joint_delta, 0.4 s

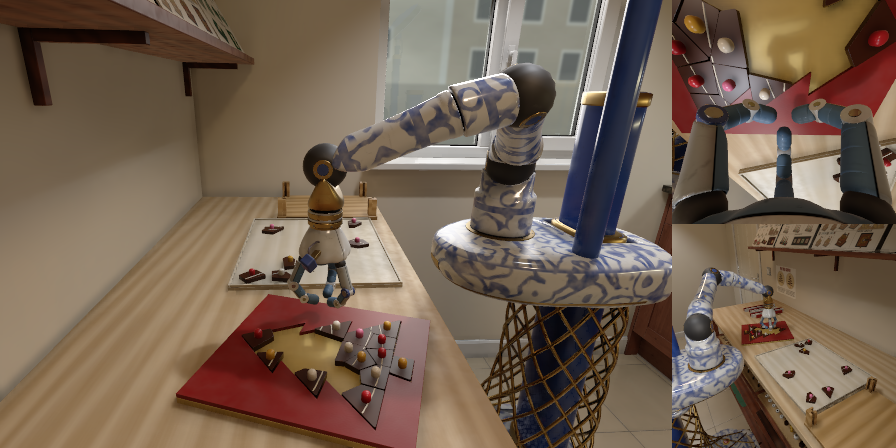R joints -69 61 -63 92 59 66 40, 501 259 64, 0 1 -100, 66 -75 -1, 20, tips 0 -18 132, 16 9 132, -15 9 132. Torso joints 581. Base. Camera 525 908 435, -6 -95 -32, -100 6 2

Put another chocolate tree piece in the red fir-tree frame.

R580465548507452467145499t500500500i500500500m500500500 B500500500
